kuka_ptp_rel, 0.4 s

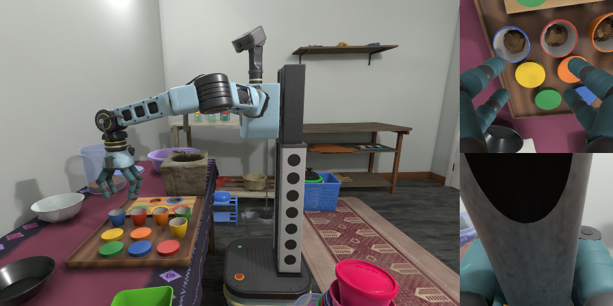R joints -39 69 46 133 52 -19 118, 524 -321 1076, 95 31 -5, 31 -95 0, 0, tips 19 12 115, 19 -17 84, -19 -20 80, -19 10 103. L joints 110 69 -123 82 99 -77 6, 489 458 833, 0 0 -100, -100 7 0, 59, tips 18 38 131, 19 -37 131, -19 -37 131, -19 37 131. Torso joints 603. Base. Camera 118 1118 1106, 5 -97 -22, -100 -5 -2

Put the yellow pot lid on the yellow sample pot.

R: PTP_REL {A1 -0.13, A2 -0.12, A3 0.17, A4 0.08, A5 0.14, A6 -0.01, A7 -0.16}
L: PTP_REL {A1 -6.43, A2 -3.50, A3 1.37, A4 -11.72, A5 4.22, A6 2.22, A7 -4.45}
L: GRIP(58.9)
